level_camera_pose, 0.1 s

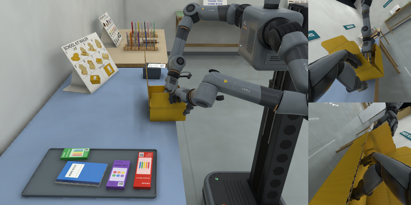R 63 600 1213, -38 92 -4, -2 -5 -100, 94, tips 18 -8 123, 28 98 125, 6 107 125, -18 107 121. L 117 512 1001, -18 90 40, 39 44 -81, 53, tips 17 -13 123, 27 -80 125, 6 -84 125, -16 -81 121. Base. Camera 1470, 0 44 90, 100 0 0
R516650553462592496498495400094t500500500i500500500m500500500r500500500 L529628500482590540539544419053t500500500i500500500m500500500r500500500 B500500500

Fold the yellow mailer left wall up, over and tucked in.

R516652554463593496498495400093t505500500i500499500 L527626504481588544536548420053i500499500m500501499
